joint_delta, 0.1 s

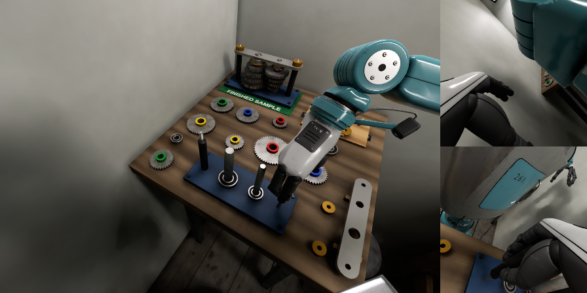R joints 76 69 -60 131 119 -76 -54, 321 -191 97, -3 5 -100, -38 92 6, 8, tips 14 33 124, 23 56 125, 6 56 126. L joints -27 21 117 142 141 -101 -23, 151 360 206, 42 -23 -88, -77 42 -48, 96, tips 15 12 123, 21 -106 124, 4 -106 125. Torso joints 224. Base. Head -16 50. Camera 178 -21 433, 62 -18 -76, -27 -96 0

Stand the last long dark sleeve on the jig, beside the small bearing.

R460503481502459529475492t499514495i499494498m500492496 B500500500
